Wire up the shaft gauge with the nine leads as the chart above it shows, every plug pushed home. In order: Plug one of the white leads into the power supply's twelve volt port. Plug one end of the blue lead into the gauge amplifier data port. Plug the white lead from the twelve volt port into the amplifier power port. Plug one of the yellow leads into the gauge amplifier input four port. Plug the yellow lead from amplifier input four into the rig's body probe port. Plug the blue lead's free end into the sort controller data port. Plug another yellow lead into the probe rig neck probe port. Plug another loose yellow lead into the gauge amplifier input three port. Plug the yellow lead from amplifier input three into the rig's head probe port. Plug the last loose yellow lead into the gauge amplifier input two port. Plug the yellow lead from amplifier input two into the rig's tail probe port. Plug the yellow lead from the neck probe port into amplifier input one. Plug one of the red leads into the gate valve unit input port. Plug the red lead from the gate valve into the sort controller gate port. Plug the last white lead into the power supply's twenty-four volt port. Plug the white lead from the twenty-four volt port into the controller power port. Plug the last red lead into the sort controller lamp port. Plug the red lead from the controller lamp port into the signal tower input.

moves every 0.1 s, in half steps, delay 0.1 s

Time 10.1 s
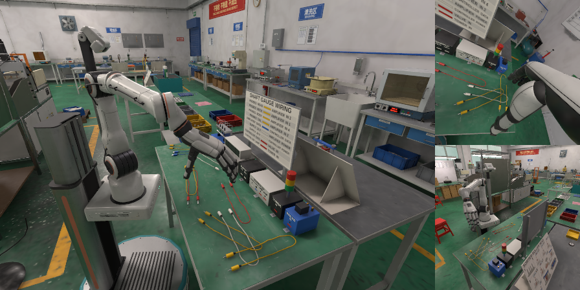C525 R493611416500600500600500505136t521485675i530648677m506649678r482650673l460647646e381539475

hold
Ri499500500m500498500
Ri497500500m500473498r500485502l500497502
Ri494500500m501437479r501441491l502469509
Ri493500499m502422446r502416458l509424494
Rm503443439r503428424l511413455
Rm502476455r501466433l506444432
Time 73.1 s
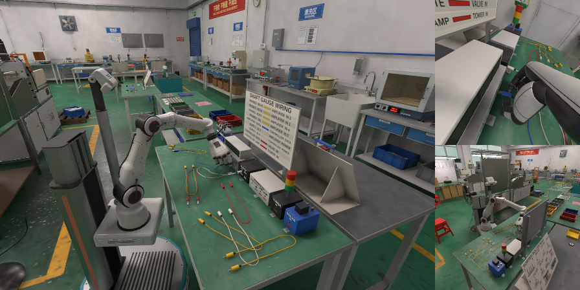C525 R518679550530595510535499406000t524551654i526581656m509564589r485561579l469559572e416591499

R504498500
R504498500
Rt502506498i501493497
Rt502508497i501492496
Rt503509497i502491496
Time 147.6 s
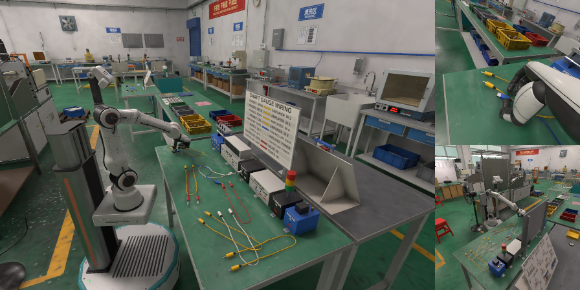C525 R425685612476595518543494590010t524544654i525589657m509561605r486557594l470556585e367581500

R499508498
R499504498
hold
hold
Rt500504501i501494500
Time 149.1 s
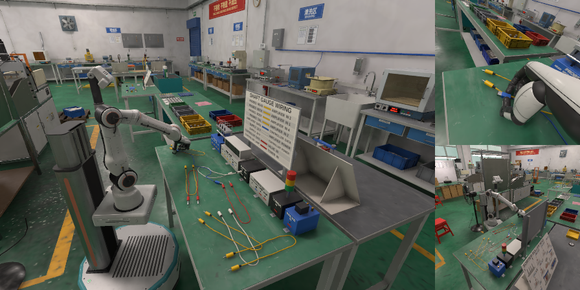C525 R425687612476595518544494590000t524549654i527580657m509562602r486557591l470556582e368581501

Rm501500496r500500496
Rm501500496r500501496l501501497
Rm500500496r500501496l500501497
Rm500500496r500501496l500501497
Rt501510496i500490495m500500496r500501496l500501497
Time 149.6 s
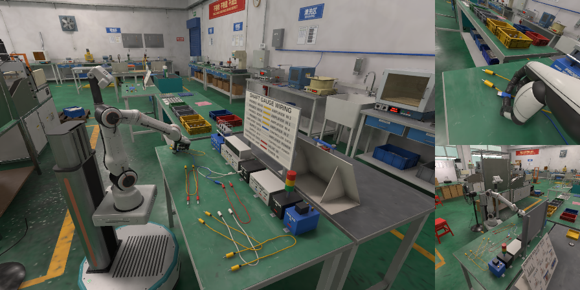C525 R425687612476595518544493590000t524550655i527580657m509562594r486558585l470558577e368581501

Rt501506498i500493497m500501496r499501496l500501497
R501492497l500501497
R501482497t501507497m500502498r499502498
R499470498
R499460498
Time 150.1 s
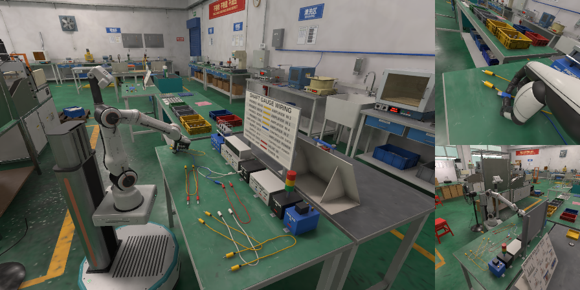C525 R425684612476595519544493590001t524550655i526580658m509563590r486559580l469559573e366581500

R499460498i501492496r500502499
R501472497t501509496i501491495
R499486498i502490495
hold
hold
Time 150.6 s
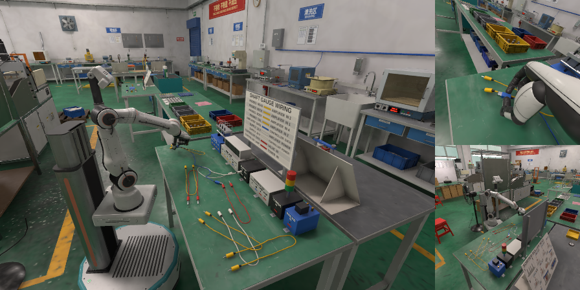C525 R425677612476595519544493590001t524550655i526580658m509564589r486561579l469559572e365582498

hold
hold
hold
R502498499
hold
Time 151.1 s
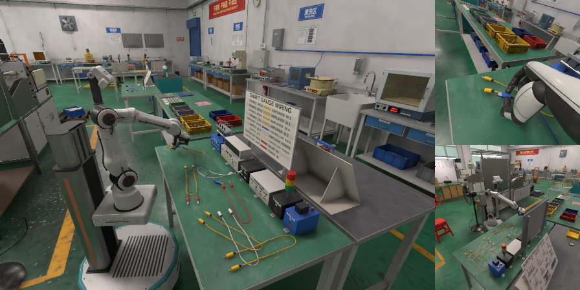C525 R425677612476595519544493590001t524550655i527580658m509564589r486561579l469559572e365582498

hold
hold
Rt502507497i501492496
Rt501506498i500494497
Rt501505498
Rt501504498i501495497m500500502r500499501l501500501
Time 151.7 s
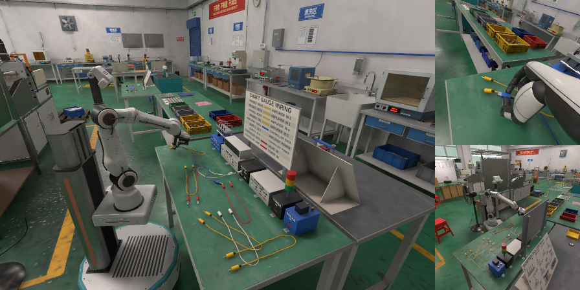C525 R425677612476595519544493590001t524549655i526580658m509564589r486561579l469559572e365582498

Rt501504499i501496498m500499503r500499503l501499503
Rt501504499m500499505r500498504l501498504
Rm500499504r500499504
Rm500500503l501499502
Rm500500502r500500502l501500502
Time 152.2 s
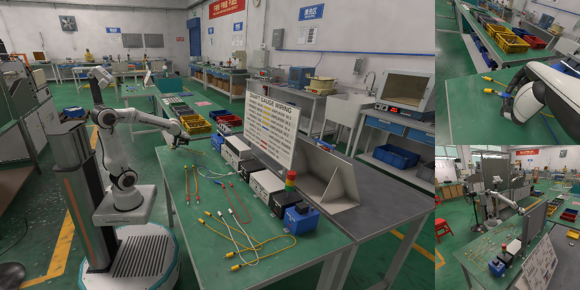C525 R425677612476595519544493590001t524549655i526580658m509563595r486559585l470557577e365582498

hold
R501500497
R500510496
R498520496
R498526496497500499500
R498526496
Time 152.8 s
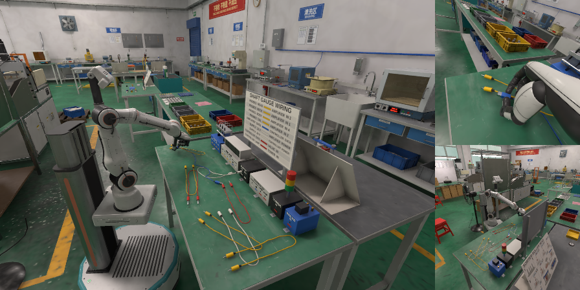C525 R425680612476595518544494590001t524549655i526580658m509562596r486559586l470557578e365582498

R497526495
R499522494500500500500
R496514487500492500500
R491504478498482501500
R490500471498478501500
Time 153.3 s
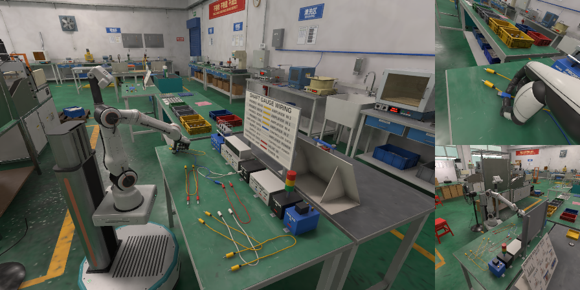C525 R424686610476596516540495592001t524549655i526580658m509562596r486559586l470557578e367581500

R490500471498478501500i501495497
R490500471498480501500t501505498m500500499r500500499l500500499
R489500474498480501500i501494497m500500498r500500498l500501498
R494502483m500500497r500501497
R499504494499494503500l500501498
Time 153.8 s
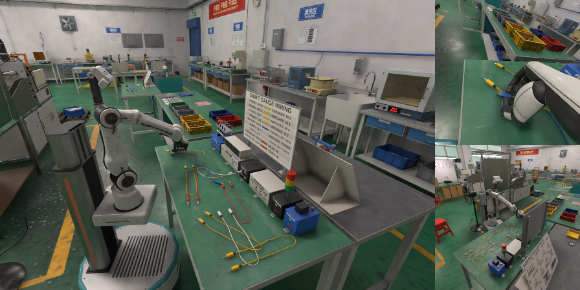C525 R421686603473596510522496598001t524549655i526580658m509563594r486560584l469558576e367581501

R499502498t500503499i500498498m500500502r500499501l501499501
Rt500499499i499504499m500497505r500497505l501497504
Rt500496499i499508499m499499511r500499505l500499504
Rt500495500i499508500r500499503l500499503
Ri499506500m500502505r500500503l500500502
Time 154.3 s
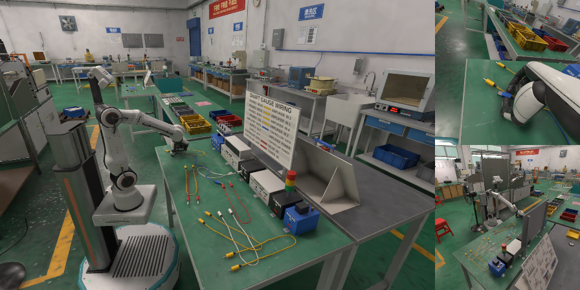C525 R421687602472596509521496598006t524546654i525587657m509561603r486558588l469556579e368581502

Rt500497501i500501500m500501503l500500502
Rr500500503l501500502
R501498497r500500503l501500502
R501488497r500500503l501500502
R501474497l500500502
R502460499t500501500r500499502l500500502
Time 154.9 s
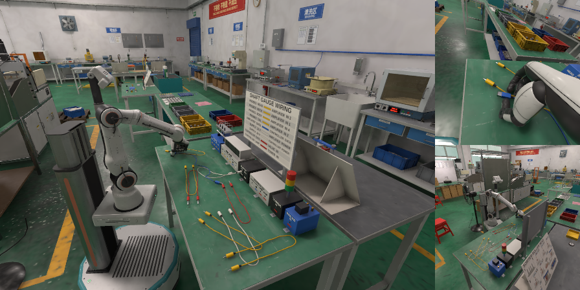C525 R421686602472596509521497598010t524544655i525589657m509562605r486558592l470556583e368581501

R505454497
R515454495
R521456494
R521464494498500501500
R520472495
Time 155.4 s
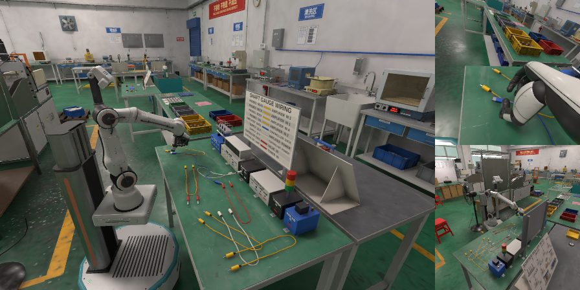C525 R425673602472596510521496598010t524544655i525589657m509562605r486557594l470556584e365582499

R516480496
R512486496
hold
hold
hold
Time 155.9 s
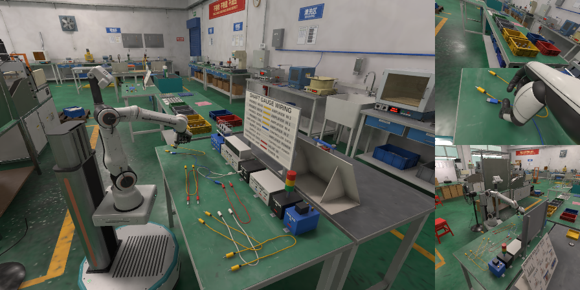C525 R428670601472596509521497598010t524544655i525589657m509562605r486557594l470556584e366581500

R489510501502494490500
R477524503501488479500
R465538506503482470500
R462546505504480464500
R470546504503486474500
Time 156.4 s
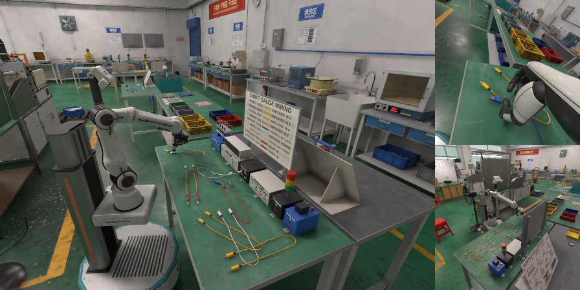C525 R423678603491599508508493599009t524544655i525589657m509562605r486557594l470556585e362582495

R485540501
R497530499502500499500
R501522497
R501512497
R499508498
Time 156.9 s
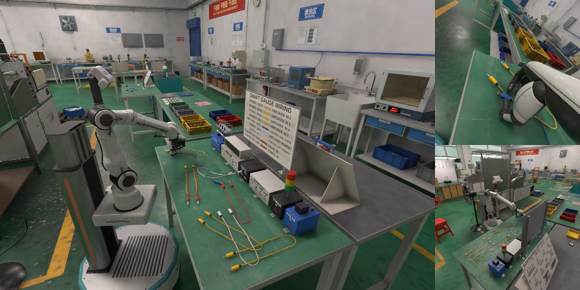C525 R421686603495600508505492600009t524544655i525589657m509562605r486557594l470556585e363582496

R499504498
Rt500503500i500497500
Rt500505500i500495500
Ri500495500
Rt500504500i501494500
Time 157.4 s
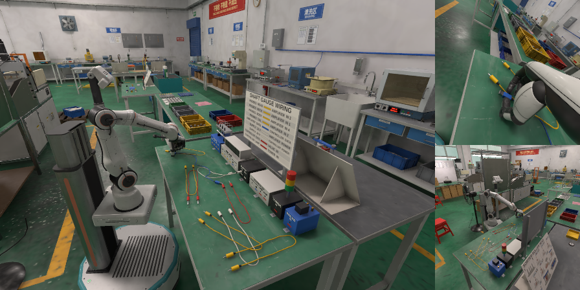C525 R421686603495600508505492600004t524548655i525585657m509562605r486557594l470556585e363582496

Ri501494500
Rt500503500i501494500
Rt500500499i500498499
Rt500503498i500495497m500500498r499501497l501500498
Rt501505497i501493496m500499495r500500496l501500496
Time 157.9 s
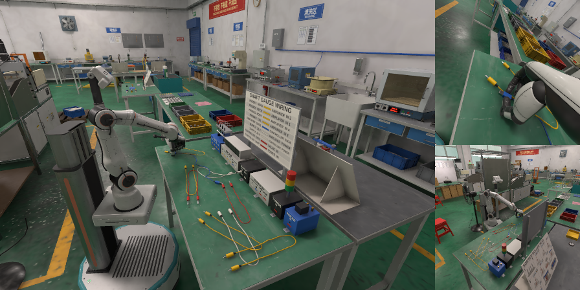C525 R421686603495600508505492600001t524549655i526581657m509562605r486557594l470556584e363582496

Rr500500496
Rm500500495r500500496l501501496
Rm500500495r500500496l501501496
Rr500500496
Rm500500496r500501496l500501497
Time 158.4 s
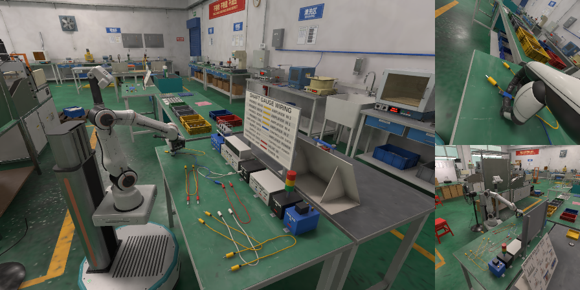C525 R421686603495600508505492600000t525550655i526581657m509561597r486557587l470557578e363582496

Rm500500496r500501496l500501497
R499496498
R499488498m500501496r499501496l500501497
R501480497
R501474497
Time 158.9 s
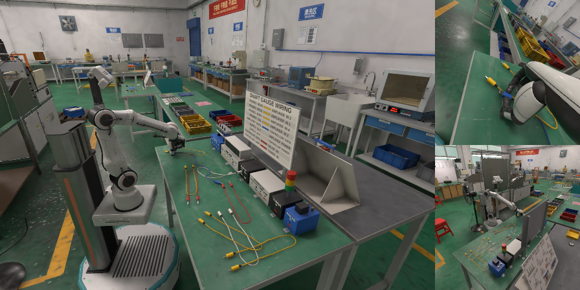C525 R421684603495600508505492600001t525550655i526581657m509562591r486558581l469559574e362582495

R499474498m500502498r500502499l500501499
R499484498
hold
Rr499502499
hold
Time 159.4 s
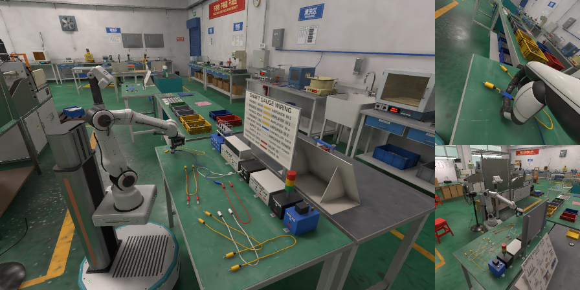C525 R421681603495600508505492600002t525550655i526581657m509564589r486560580l469560573e361582494

R502500499
R502510499
R499522498
R499524498
R501520497t500505498
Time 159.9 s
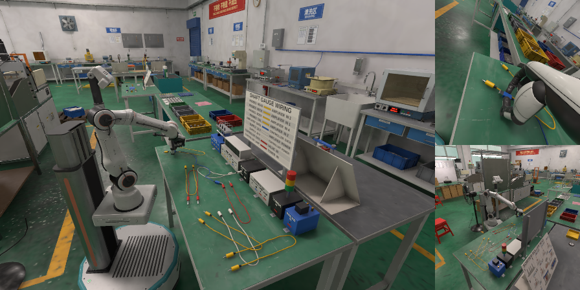C525 R421685603495600508505492600002t525550655i526581657m509564589r485561580l469560573e363582496

R501510497t500503499i500498498m500499503r500499502l501499502
R499502498t500499499i500503499m500499508r500499505l501498504
Rt500496500i499507499m500498514r500497512l501497510
Rt500495500i499507500l501498506
Rm500500507l500499503
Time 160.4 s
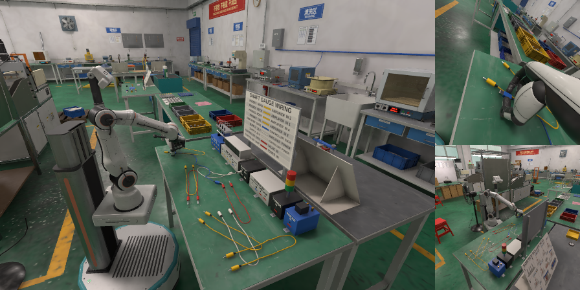C525 R421686603495600508505492600005t524548654i525586656m509562600r486558588l469557580e363582496

Rm500500503r500500503l500500502
Rm500500502r500500502
R501496497
R501486497l501499502
R499474498i500499500
R498460501498506505500
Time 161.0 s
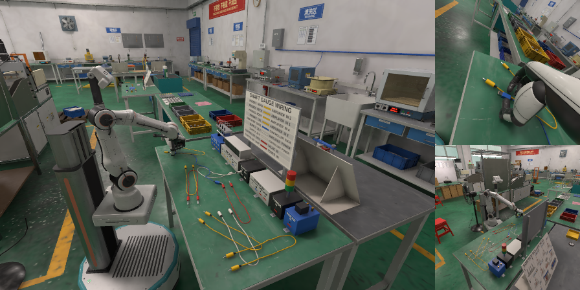C525 R421683603495600509505492600010t524544654i525589657m509561605r486557594l470556584e362582495

R496452504497512513500
R487452511496518520500
R480460514495522525500
R479470517496522524500
R480478514498518519500
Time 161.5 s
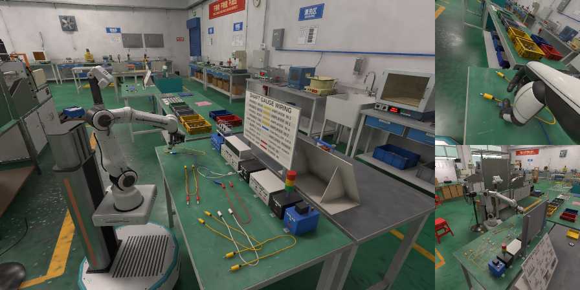C525 R417672606479597507523498597009t524545654i525589657m509561605r486557594l470555584e361582494

R485484510498512514500
R489488505500508509500
R495494503500504504500
R497498499501502502500
hold
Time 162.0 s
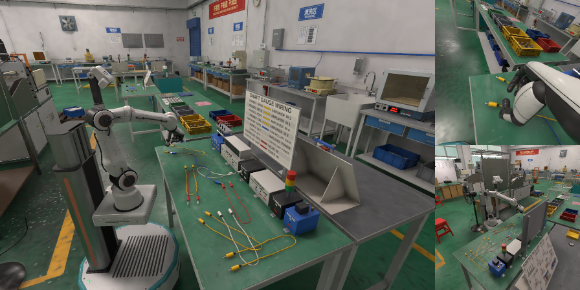C525 R414670608472596508531501595009t524545654i525589657m509561605r486557594l470555584e362582494

hold
R494506496500496500500
R485518496500494500500
R478528496500490500500
R472536494500488500500
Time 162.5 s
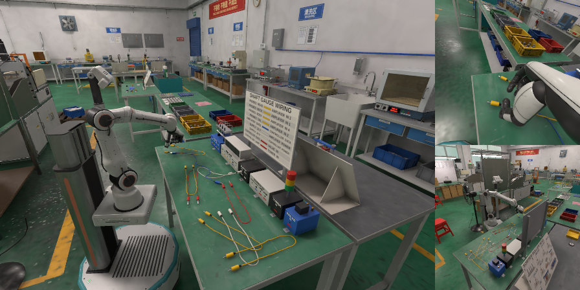C525 R411674608472596507526501597009t524545654i525589657m509561605r486557594l470555584e362582494

R475542495500490500500
R479542495502492499500
R487536496
R494530496501498502500
R499522498
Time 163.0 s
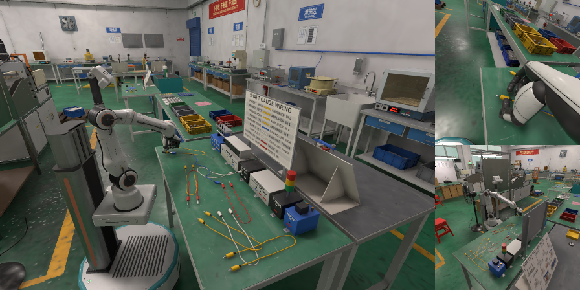C525 R406684607471596506520500598009t524545654i525589657m509561605r486557594l470555584e364582496

R502516499
R501510497
R501506497
hold
hold
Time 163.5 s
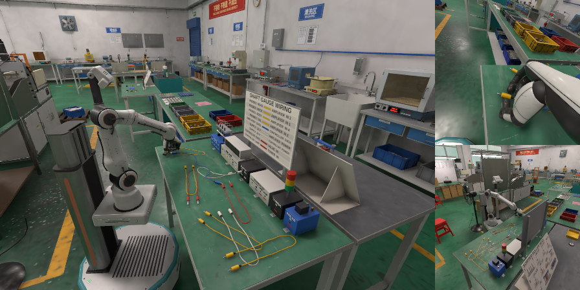C525 R406687607471596506520500598009t524545654i525588657m509561605r486557594l470555584e365582497

Rt500502500i500497500
Rt500505500i501495500
hold
Ri501495500
Rt500502500i500495500
Rt500502500i500495500
Rt500498500i499500500
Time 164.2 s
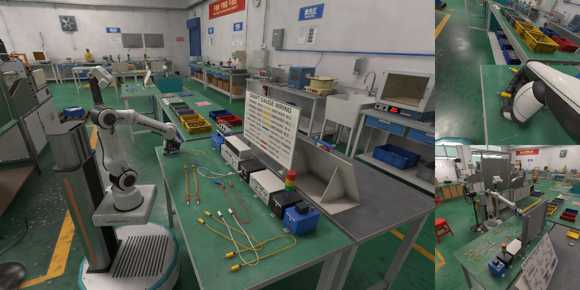C525 R406687607471596506520500598001t525550654i526581657m509562605r486557594l470555584e365582497

Rt500503498i501496497m500500498r500500498l500500499
Rt501508496i502492495m500500495r500500496l501500496
Rt501512495i502489494r500500496l501501496
Rm500500495r500500496l501501496
Rt501512495i502489495m500500496r500500496l501501496
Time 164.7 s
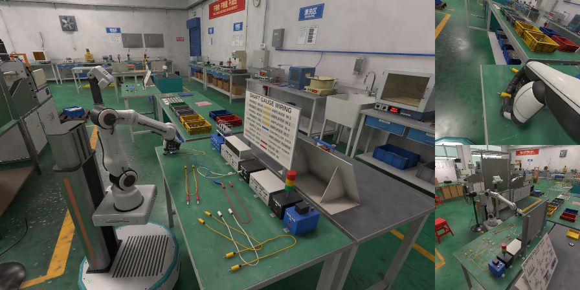C525 R406687607471596506520500598000t525551653i526579655m509562600r486557590l470556580e365582497

Rt501508497i501493497m500500496r500501496
Rt501504499i501496499m500500496r500501496l500501497
Rm500500496r500501496l500501497
Rm500500496r500501496l500501497
Rm500500496r500501496l500501497
